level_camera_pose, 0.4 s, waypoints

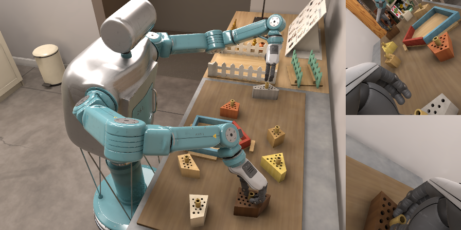R 183 765 528, 0 100 0, 71 0 -70, 9, tips 16 34 124, 24 59 125, 7 56 125. L 371 717 1108, 0 100 1, 17 -1 99, 29, tips 15 -25 125, 24 -69 125, 6 -69 125. Base. Camera 845, -4 63 77, 100 7 0
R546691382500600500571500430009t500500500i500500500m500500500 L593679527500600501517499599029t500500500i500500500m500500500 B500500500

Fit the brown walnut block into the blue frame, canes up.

R546688382500600500571500430000t499507498i499498499m500498499
